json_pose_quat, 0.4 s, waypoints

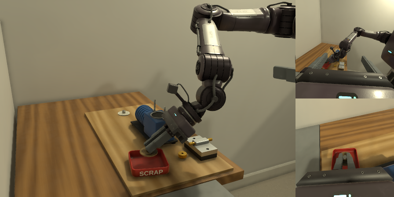R 667 -116 72, 75 -20 -63, -26 -97 1, 12. L 513 173 334, -3 -99 -10, -100 2 7, 110. Base. Camera 963 470 434, -42 -85 -33, -90 44 1
{"right": {"position": [0.667, -0.116, 0.072], "rotation": [0.058, 0.895, -0.115, 0.427], "gripper": 0.012}, "left": {"position": [0.513, 0.173, 0.334], "rotation": [0.498, 0.536, -0.514, 0.448], "gripper": 0.110}, "base": [0.000, 0.000, 0.000]}

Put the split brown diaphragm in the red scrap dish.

{"right": {"position": [0.667, -0.117, 0.068], "gripper": 0.008}}
